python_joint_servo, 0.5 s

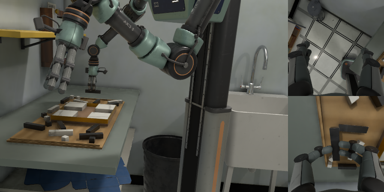R joints -42 70 75 83 -44 -85, 218 -642 77, 0 0 -100, 42 91 0, 14, tips 0 -17 130, 12 14 131, -12 14 131. L joints 16 -7 110 -17 -104 83, 546 243 289, 36 16 -92, 3 -99 -16, 126, tips 0 75 145, 12 -74 147, -12 -74 147. Torso joints 912. Base. Camera 614 866 410, -43 -88 -22, -90 42 6
right.servo_j([-0.730, 1.219, 1.315, 1.456, -0.775, -1.481])
right.gripper.move(0.014)
right.move_thumb(0.000, -0.017, 0.130)
right.move_index(0.012, 0.014, 0.131)
right.move_middle(-0.012, 0.014, 0.131)
left.servo_j([0.283, -0.123, 1.919, -0.289, -1.818, 1.457])
left.gripper.move(0.126)
left.move_thumb(0.000, 0.075, 0.145)
left.move_index(0.012, -0.074, 0.147)
left.move_middle(-0.012, -0.074, 0.147)
torso.move(0.912)
base.move(0.000, 0.000, 0.000)

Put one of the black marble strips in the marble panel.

right.servo_j([-0.719, 1.205, 1.454, 1.304, -0.812, -0.894])
right.gripper.move(0.000)
right.move_thumb(0.000, -0.006, 0.123)
right.move_index(0.012, 0.006, 0.127)
right.move_middle(-0.012, 0.006, 0.127)
